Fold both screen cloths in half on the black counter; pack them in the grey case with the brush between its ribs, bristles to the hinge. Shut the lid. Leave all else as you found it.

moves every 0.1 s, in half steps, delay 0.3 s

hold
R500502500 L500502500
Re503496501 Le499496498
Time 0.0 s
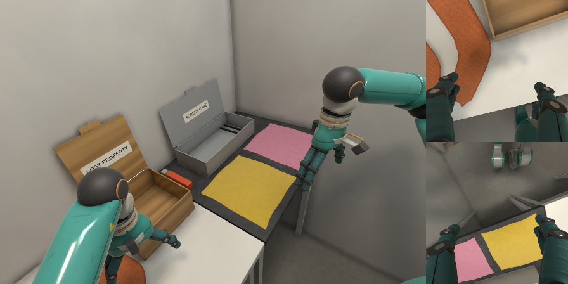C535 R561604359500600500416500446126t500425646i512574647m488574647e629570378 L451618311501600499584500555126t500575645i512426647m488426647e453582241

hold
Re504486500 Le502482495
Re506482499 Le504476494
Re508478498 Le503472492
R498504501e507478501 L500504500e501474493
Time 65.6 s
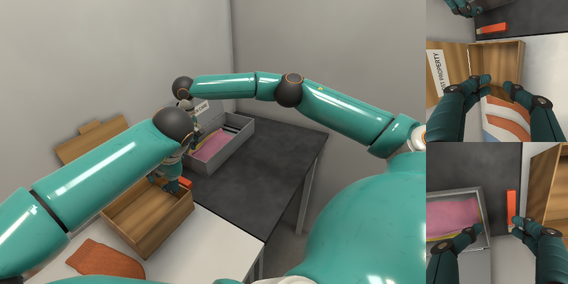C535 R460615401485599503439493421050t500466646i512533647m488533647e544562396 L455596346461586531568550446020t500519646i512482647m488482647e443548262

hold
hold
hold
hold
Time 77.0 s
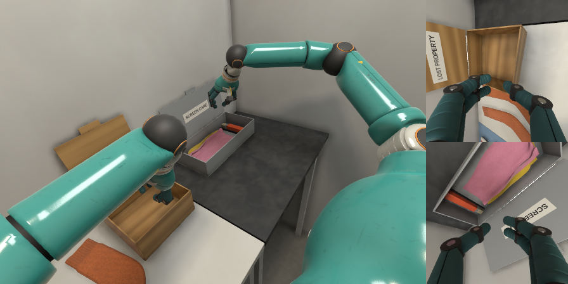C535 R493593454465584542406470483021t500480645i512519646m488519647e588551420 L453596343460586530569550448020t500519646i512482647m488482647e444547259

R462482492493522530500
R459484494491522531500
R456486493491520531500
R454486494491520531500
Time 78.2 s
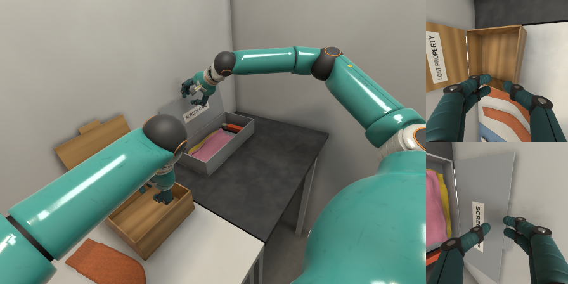C535 R464583449436559549451419533021t500480645i512519646m488519647e578554418 L453596343460586530569550448020t500519646i512482647m488482647e444548259

R501500502
hold
hold
hold
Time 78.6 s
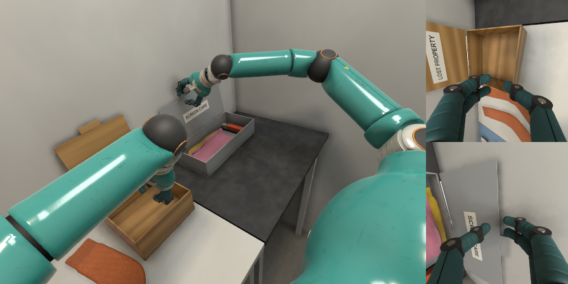C535 R463583449434557549454418534021t500480645i512519646m488519647e577555418 L453596343460586530569550448020t500519646i512482647m488482647e444548259

R489512505
R481524512
R486530507
R496526502
R501516497
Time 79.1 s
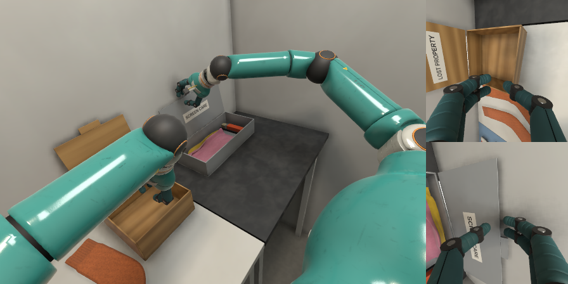C535 R460586451434557549454418534021t500480645i512519646m488519647e575556418 L453596343460586530569550448020t500519646i512482647m488482647e444548259

hold
hold
Rm500499500
hold
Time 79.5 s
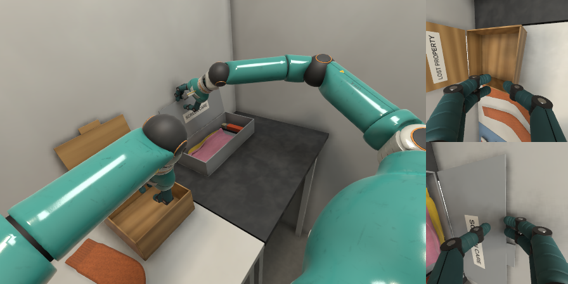C535 R460588450434557549454418534022t500480645i512520647m488520647e574558419 L453596343460586530569550448020t500519646i512482647m488482647e444548259

hold
R501502502m500498499
R503502501
R505502497499500498500i500498500
R510500493
R511500490498500496500
R513500489m500497500
R522498482496500496500e518484500
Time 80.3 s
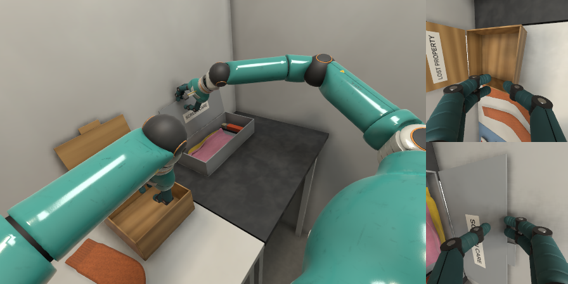C535 R461588450434557549454418534023t500480645i512520647m488520647e576557419 L453596343460586530569550448020t500519646i512482647m488482647e444548259

R532498475494500492500i500496499
R539498470492500488500m500496499
R542502468488500486500
R544506467488500484500i500496499m500496499
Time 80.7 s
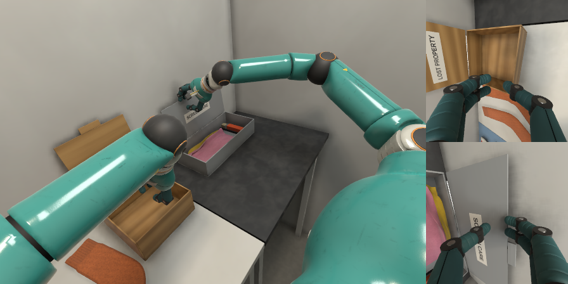C535 R465588447436560548452420536023t500480645i512521647m488520647e579555419 L453596343460586530569550448020t500519646i512482647m488482647e444548259

R540508469488500486500i500496499
R527496478490500489500
R511484490494500492500
R490480507497500495500i500501500m500501500
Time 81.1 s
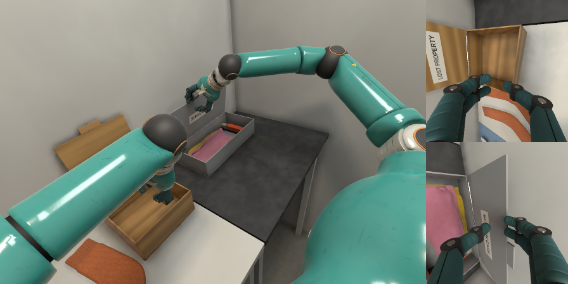C535 R475588440442569543445428541022t500480645i512519647m488519647e584552420 L453596343460586530569550448020t500519646i512482647m488482647e444548259

R478492518498500496500e473494491
R484516512i500502500m500502500
R500536500
R522552485
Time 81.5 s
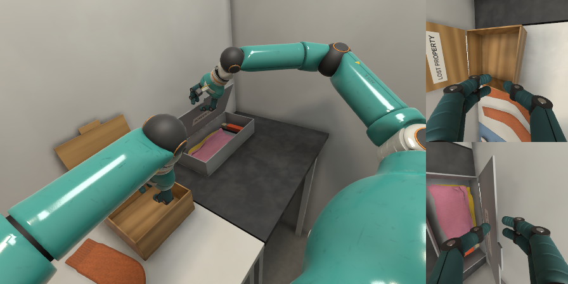C535 R476585439446574541441432544020t500480645i512517646m488517646e582551418 L453596343460586530569550448020t500519646i512482647m488482647e444547259

R539554472
R548558463
R550564462497500499500e541510511
R548568463
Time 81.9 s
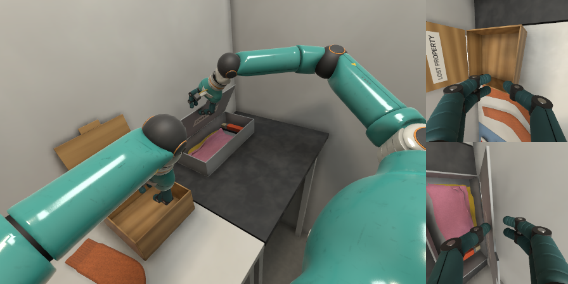C535 R479595437446574541441432544021t500480645i512519646m488519646e586554421 L453596343460586530569550448020t500519646i512482647m488482647e444547259

R545568464499500498500
R540562469497500495500
R536554473494500492500
R533542477492500488500
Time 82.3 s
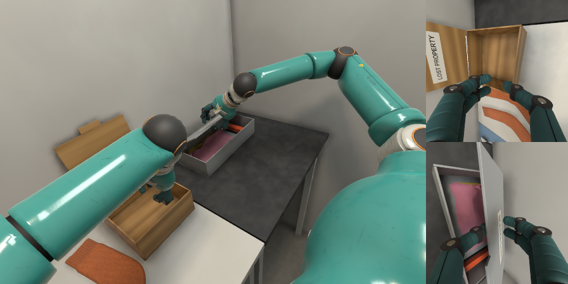C535 R488607430446574540441433545021t500480645i512519646m488519646e594557423 L453596343460586530569550448020t500519646i512482647m488482647e444548259

R528530480492500488500
R516516488494500492500
hold
hold
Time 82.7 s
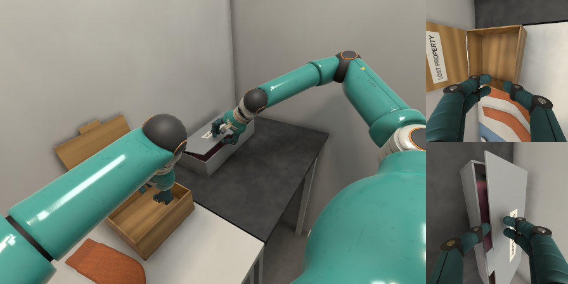C535 R497618424452580537436439548021t500480645i512519646m488519646e596559424 L453596343460586530569550448020t500519646i512482647m488482647e444548259

hold
R499512498
R499524498499500498500
R502530499e496506502
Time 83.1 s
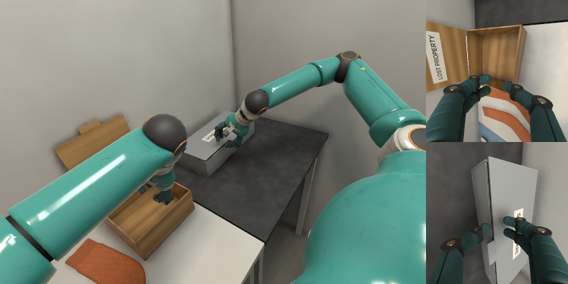C535 R497619423453581535435441548021t500480645i512519646m488519646e596559424 L453596343460586530569550448020t500519646i512482647m488482647e444548259

R502528499e496506502
R501528497e496506502
R502528499497500499500e495512503
R502526499e496508502
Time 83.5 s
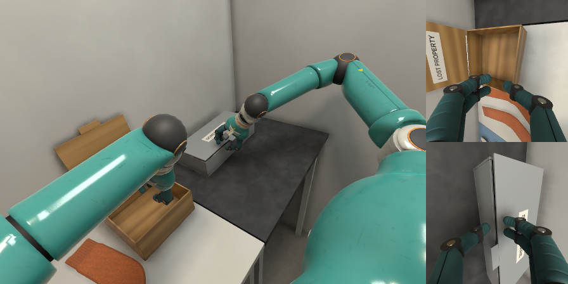C535 R498624423454581535435442549021t500480645i512519646m488519646e595561425 L453596343460586530569550448020t500519646i512482647m488482647e444547259

R501518502498500496500i500499501e496508502
Rm500498501e494506501
Ri500497501
Rm500497500
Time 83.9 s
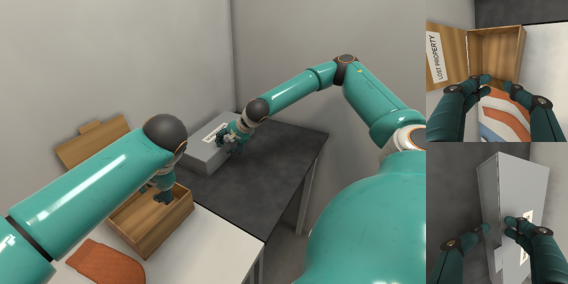C535 R498626422453581535436441549024t500480645i512521646m488521646e596562425 L453596343460586530569550448020t500519646i512482647m488482647e444548259

Ri500496500m500497500
R497510504t500495500i500501500m500502500
R498474505t500487500i500512500m500512500
R504436504496500496500t500487500i500515500m500515500
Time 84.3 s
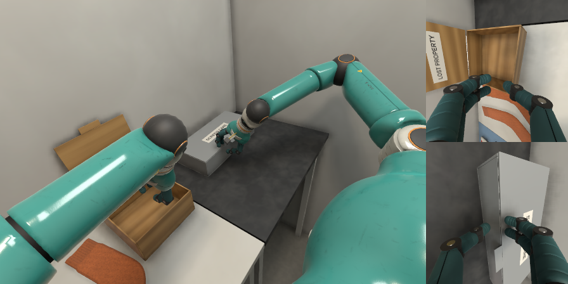C535 R498626422453581535436441548024t500480645i512521647m488521647e596562425 L453596343460586530569550448020t500519646i512482647m488482647e444547259

R533420495496500496500i500511500m500510500
R566434481494500492500i500504500
R583446474493500490500e570470488
R582454475494500492500i500499500
